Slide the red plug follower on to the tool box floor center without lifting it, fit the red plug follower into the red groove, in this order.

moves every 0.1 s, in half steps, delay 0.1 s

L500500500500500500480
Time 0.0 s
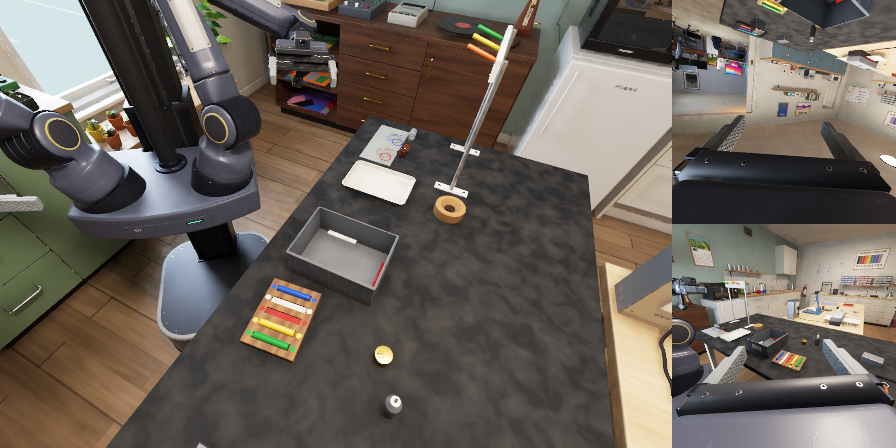C548 R397588321599507513514489402110e317536371 L487576412511507401599506511110e412537460

L508506488508502488500
L519518467518502471500
R500498502 L531530446529506457500
L538540432537512447500
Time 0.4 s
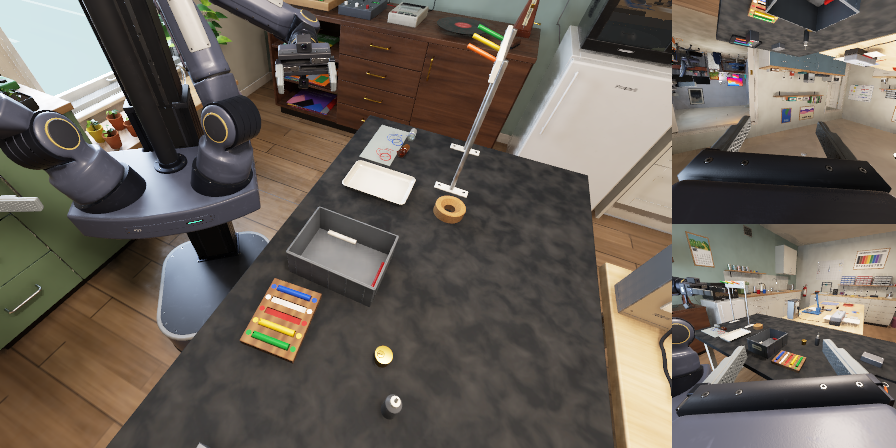C548 R397588321599507513514489402110e317536370 L490579407511514402599492510090e413537460

L544544424542518439500
L546546422543524437500
L544546422542528439500
L543546427540530442500
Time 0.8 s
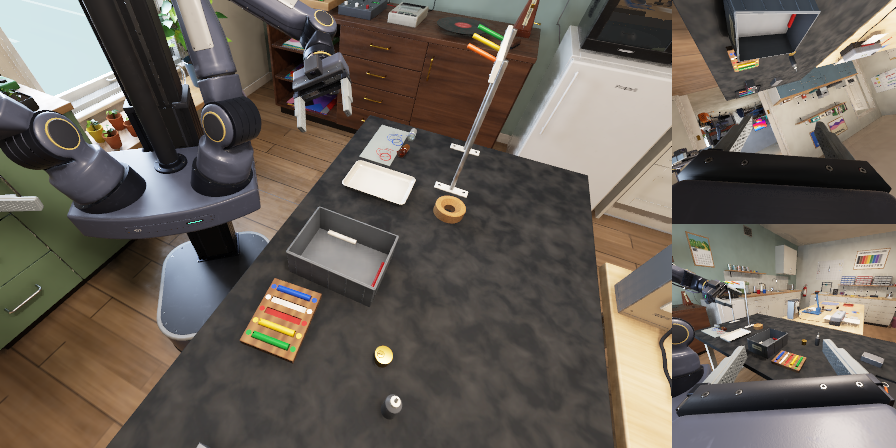C548 R397588321599507513514489402110e317536371 L499588391508539408586451487090e423534461

L543548427542534441500
L543550429541536444500
L542552433541536446500
L542556439541538444500
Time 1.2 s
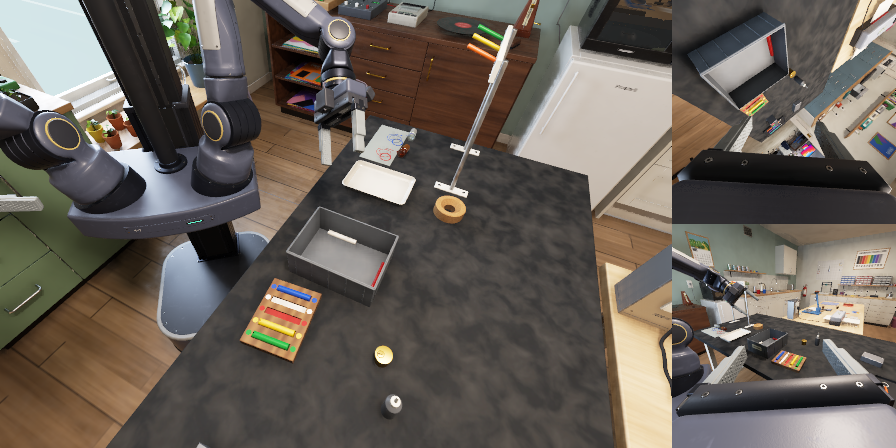C548 R397588321599507513514490402110e317536371 L508599376507562422553431450090e439530456

L537556445541538444500
L536556449541536446500
L535558453543536447500
L533560458544538451500
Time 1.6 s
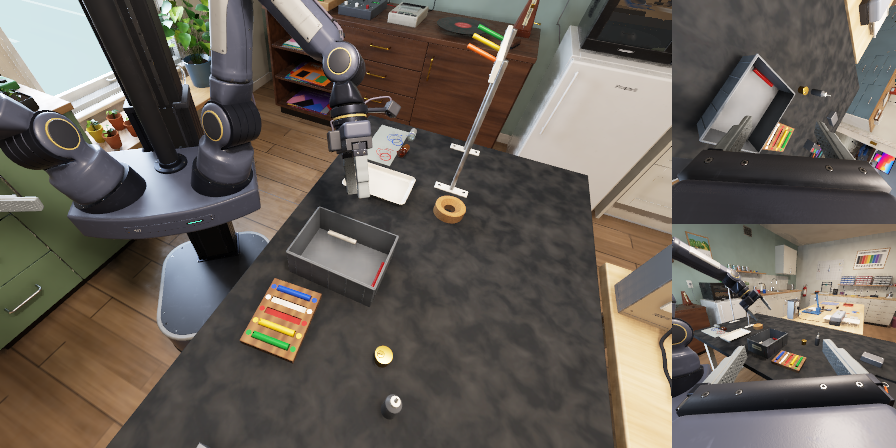C548 R397588321599507513514490402110e317536371 L516611364516579441508439421090e454529447

L534560460545540455500
L532560462544540459500
L529552465541538464500
L522540470533530474500
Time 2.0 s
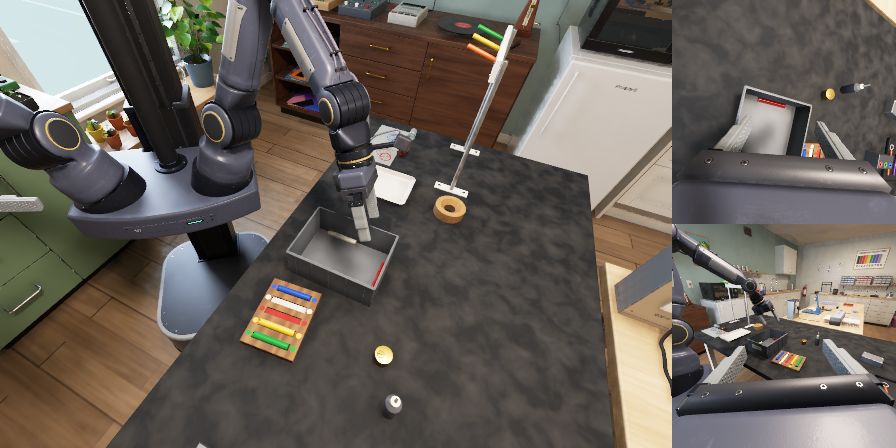C548 R397588320599507513514490402110e317536371 L523624355528588462468472410090e469531435

L514526482523520485500
L507514494512510491500
hold
L498500502
